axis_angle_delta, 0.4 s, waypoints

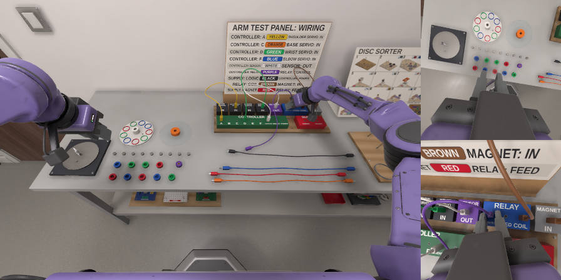R 753 -376 59, 54 14 -83, 25 -97 0, 21. L 422 290 244, 37 0 -93, 0 -100 0, 21. Head 0 52. Camera 126 0 595, 62 0 -78, 0 -100 0

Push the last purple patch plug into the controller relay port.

right position: -6.3 0.0 6.3; rotation: 0.42 0.73 -0.54 7.6
left position: -0.1 0.0 0.0
